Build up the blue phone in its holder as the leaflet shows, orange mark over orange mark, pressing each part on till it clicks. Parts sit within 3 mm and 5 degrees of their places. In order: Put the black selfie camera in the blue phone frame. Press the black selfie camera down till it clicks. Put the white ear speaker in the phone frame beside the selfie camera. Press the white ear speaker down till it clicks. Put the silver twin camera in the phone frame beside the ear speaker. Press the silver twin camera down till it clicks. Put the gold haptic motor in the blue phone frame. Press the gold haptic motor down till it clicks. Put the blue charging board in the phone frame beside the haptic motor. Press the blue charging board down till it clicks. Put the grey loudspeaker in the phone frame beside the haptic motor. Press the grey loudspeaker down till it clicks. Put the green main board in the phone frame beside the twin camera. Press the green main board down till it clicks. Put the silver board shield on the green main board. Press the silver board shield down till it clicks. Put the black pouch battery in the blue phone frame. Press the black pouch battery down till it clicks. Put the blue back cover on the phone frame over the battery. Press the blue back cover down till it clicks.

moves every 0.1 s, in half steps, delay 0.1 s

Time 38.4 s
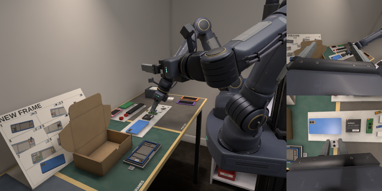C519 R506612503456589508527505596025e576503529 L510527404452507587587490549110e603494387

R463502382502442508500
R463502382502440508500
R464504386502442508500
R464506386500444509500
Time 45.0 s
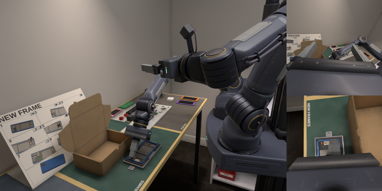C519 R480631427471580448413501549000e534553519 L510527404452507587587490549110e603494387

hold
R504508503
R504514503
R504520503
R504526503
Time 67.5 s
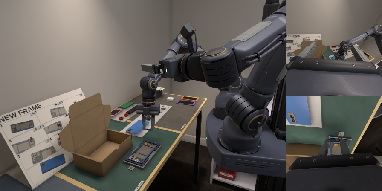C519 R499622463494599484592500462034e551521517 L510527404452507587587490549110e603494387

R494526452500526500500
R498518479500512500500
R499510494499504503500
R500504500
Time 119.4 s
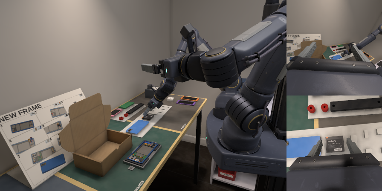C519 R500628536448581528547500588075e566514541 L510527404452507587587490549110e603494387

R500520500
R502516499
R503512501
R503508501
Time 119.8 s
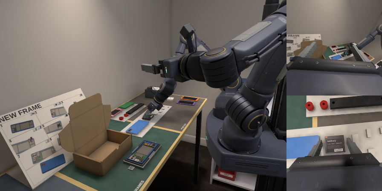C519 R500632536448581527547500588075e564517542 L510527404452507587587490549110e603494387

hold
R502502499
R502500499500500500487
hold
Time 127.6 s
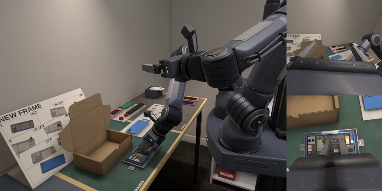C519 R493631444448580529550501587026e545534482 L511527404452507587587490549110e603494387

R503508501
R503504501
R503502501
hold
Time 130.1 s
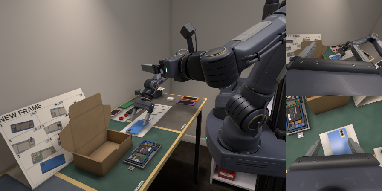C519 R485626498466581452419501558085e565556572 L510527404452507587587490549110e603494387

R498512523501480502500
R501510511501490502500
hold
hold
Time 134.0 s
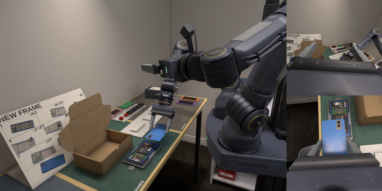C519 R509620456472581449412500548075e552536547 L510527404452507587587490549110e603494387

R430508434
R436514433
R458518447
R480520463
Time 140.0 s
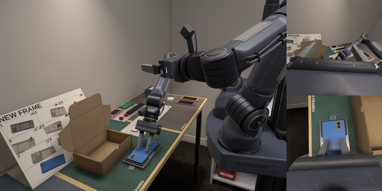C519 R492631438471580448413500549033e539548531 L510527404452507587587490549110e603494387

hold
R504490503
R504476505500500500540
R504458509500500500540
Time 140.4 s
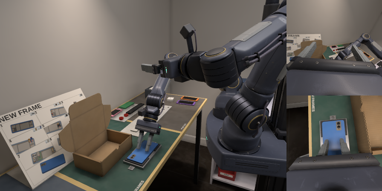C519 R492629438471581449413500549033e540546532 L510527404452507587587490549110e603494387

R505444515500500500540
R510424529500500500540
R516414541500500500540
R517412552498498501540
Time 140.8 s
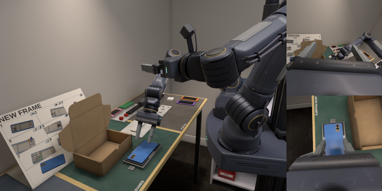C519 R494615443471581449413500550068e546539540 L510527404452507587587490549110e603494387

R520422555500498500535
R517434549500500500500
R513456536
R508478521
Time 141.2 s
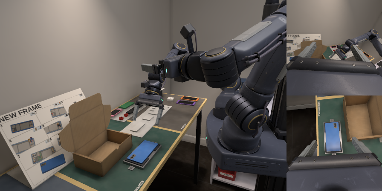C519 R497599454471580448413500549110e554534549 L510527404452507587587490549110e603494387

R503492505
hold
hold
hold
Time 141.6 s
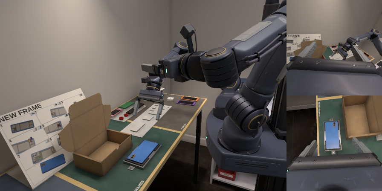C519 R497598455471581448413500549110e555534550 L510527404452507587587490549110e603494387

hold
hold
hold
hold
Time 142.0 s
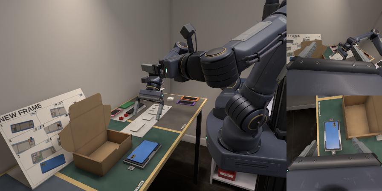C519 R497598455471581448413500549110e555534550 L510527404452507587587490549110e603494387

hold
hold
hold
hold
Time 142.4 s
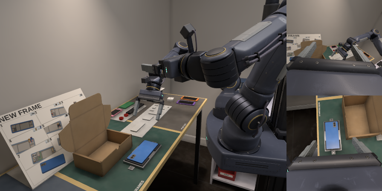C519 R497598455471581448413500549110e555534550 L510527404452507587587490549110e603494387

done
